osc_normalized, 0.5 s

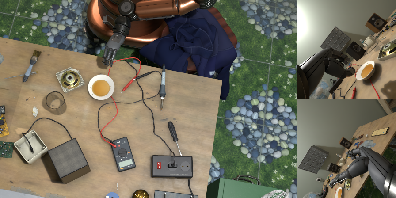R 423 -388 287, 71 69 14, 69 -66 -29, 81, tips 13 -10 103, 18 89 104, 3 90 105, -11 90 102. L 606 -7 105, 68 -10 -73, -72 14 -68, 26, tips 13 -20 104, 18 -58 105, 3 -59 105, -10 -59 102. Camera 1259 172 1775, -30 1 -95, -18 98 6

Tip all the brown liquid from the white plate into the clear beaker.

[0.000, 0.000, 0.000, 0.000, 0.000, 0.000, -1.00, 0.000, 0.000, 0.000, 0.000, 0.000, 0.000, 0.000, 0.000, 0.000, 0.000, 0.000, 0.000, 0.185, -0.024, -0.383, 0.118, 0.030, 0.003, 0.35, 0.000, 0.000, 0.000, 0.000, 0.000, 0.000, 0.000, 0.000, 0.000, 0.000, 0.000, 0.000]
